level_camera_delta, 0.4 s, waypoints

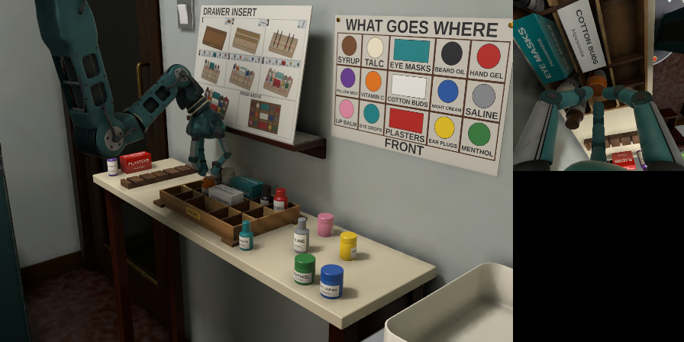R -132 422 1326, 0 100 0, -100 0 9, 18, tips 0 -19 150, 14 8 150, -15 9 150. Base. Camera 1335, 0 31 95, 100 1 0

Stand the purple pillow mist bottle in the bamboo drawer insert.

R377491593500493503511t500496502i506504503m495503503 B500500500
